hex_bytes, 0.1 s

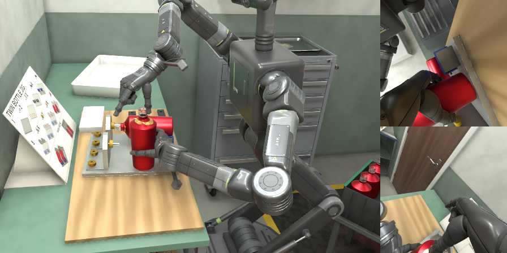R -149 501 1043, -15 98 -14, -74 -21 -64, 72, tips 15 -13 123, 16 105 124, 6 44 74, -10 40 66, -22 39 59. L -129 665 1111, -84 29 45, -48 -3 -87, 70, tips 15 1 125, 21 -84 126, 4 -84 126, -13 -84 122, -27 -92 107. Base. Camera 762, 2 46 89, 100 -5 0

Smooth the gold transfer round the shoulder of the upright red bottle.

7F87F083B8008008004208008008008008008008008008008008008008008008008008008008008008006D3800800800800800800800800800800800800800800800800800800
